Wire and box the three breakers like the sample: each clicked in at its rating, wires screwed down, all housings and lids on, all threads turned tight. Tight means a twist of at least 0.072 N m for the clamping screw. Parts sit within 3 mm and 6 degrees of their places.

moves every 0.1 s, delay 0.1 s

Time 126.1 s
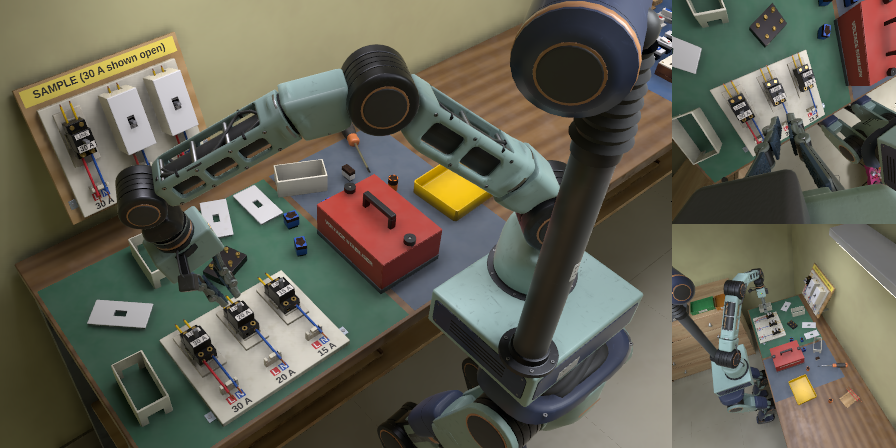C545 R460733453527595515584469545013e520630452

R536497563497512506500
R536499563497511506500
R535501563498511507500
R536501565498512507500
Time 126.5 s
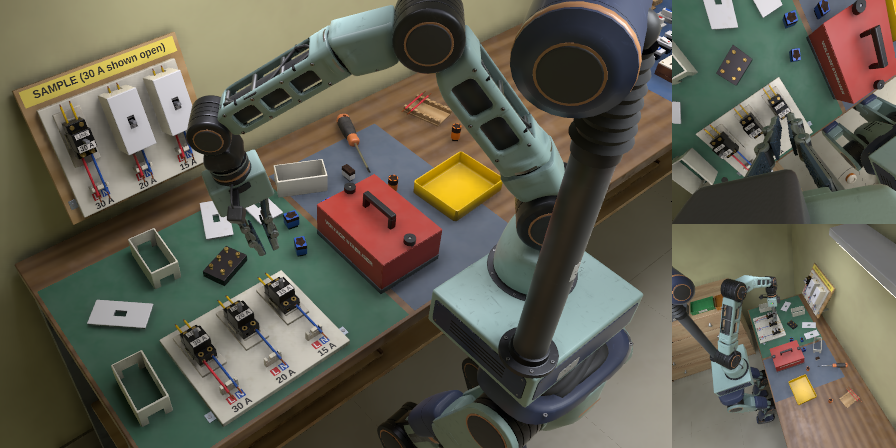C545 R475732480519598506593480531013e536617464

R536501563498512507500
R535501563499512507500
R536501565499512507500
R536500564499512507500
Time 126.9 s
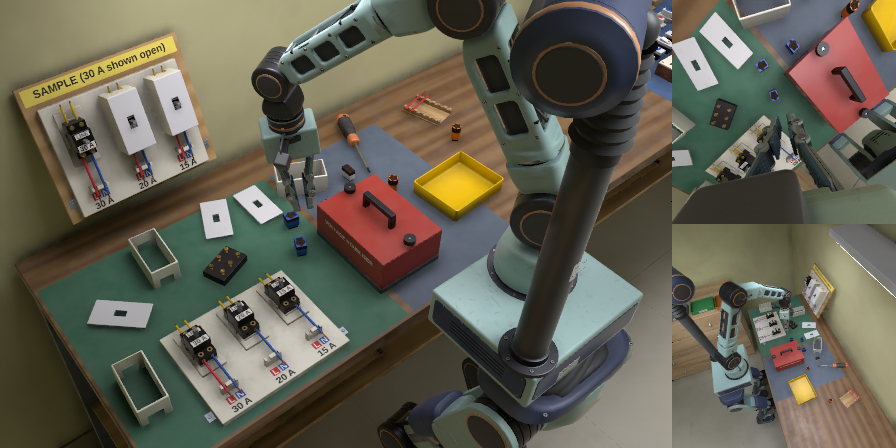C545 R491733508508600501599492514013e548612473

R535501564500512507500
R535500563501511507500
R536500565501512508500
R535499564501512508500
